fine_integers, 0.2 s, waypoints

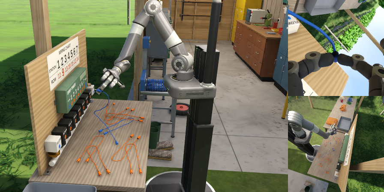R 591 202 414, 52 80 -31, -44 56 70, 6, tips 0 -16 159, 30 94 177, 0 13 161, -30 95 176. Base. Camera 589 1739 1005, -15 -91 -38, -99 15 3
59139,20189,41403,-1702,20779,11995,556,0,-1634,15883,3034,9409,17656,0,1251,16105,-3034,9480,17645,0,0,0

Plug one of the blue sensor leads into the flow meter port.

60092,23087,35674,-680,21370,10805,0,0,561,14278,3034,9340,17673,0,-2151,13308,-3034,9429,17656,-6,0,2
